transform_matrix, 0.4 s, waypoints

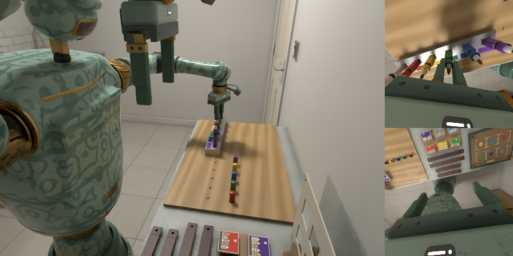R 377 -164 478, 0 0 -100, 0 -100 0, 110. L 417 524 134, 1 0 -100, -51 -86 -1, 18. Base. Camera 512 -542 590, -18 88 -43, 98 20 -1
right matrix: 1.000 -0.001 -0.004 0.377 -0.001 -1.000 0.001 -0.164 -0.004 -0.001 -1.000 0.478; gripper: 0.110
left matrix: 0.859 -0.513 0.010 0.417 -0.513 -0.859 0.002 0.524 0.008 -0.007 -1.000 0.134; gripper: 0.018
base: 0.000 0.000 0.000

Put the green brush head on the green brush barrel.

right matrix: 1.000 -0.001 -0.004 0.377 -0.001 -1.000 0.000 -0.164 -0.004 0.000 -1.000 0.478
left matrix: 0.858 -0.514 0.007 0.418 -0.514 -0.858 0.000 0.525 0.006 -0.004 -1.000 0.132; gripper: 0.033
